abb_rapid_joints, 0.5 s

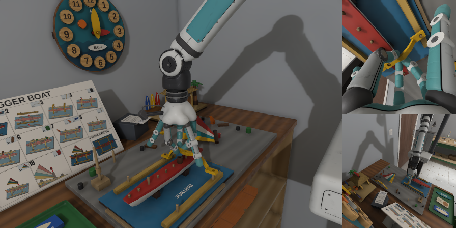R joints -16 22 115 2 43 105, 518 135 100, 0 2 -100, -1 -100 -2, 7, tips 0 -10 147, 94 -31 144, 7 10 146, -7 10 146, -96 -31 142. Torso joints 660. Base. Camera 119 589 432, 64 -69 -35, -75 -66 -6
MoveAbsJ [-15.8,22.1,114.7,1.5,42.7,105.2], vmax, fine, tool0;
g_MoveTo 7.1;
Set_thumb [0.0,-10.5,146.6];
Set_index [94.2,-30.7,143.6];
Set_middle [6.8,9.8,146.2];
Set_ring [-6.8,10.1,145.6];
Set_little [-96.2,-31.1,142.3];
Set_torso [660.5];
Set_base [0.0,0.0,0.0];

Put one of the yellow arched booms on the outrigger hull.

MoveAbsJ [-15.7,23.2,114.9,1.6,41.3,105.1], vmax, fine, tool0;
g_MoveTo 0.0;
Set_thumb [0.0,1.5,139.1];
Set_index [98.1,-32.0,140.8];
Set_middle [3.3,-0.2,140.9];
Set_ring [-3.9,1.6,141.2];
Set_little [-96.2,-31.0,142.3];
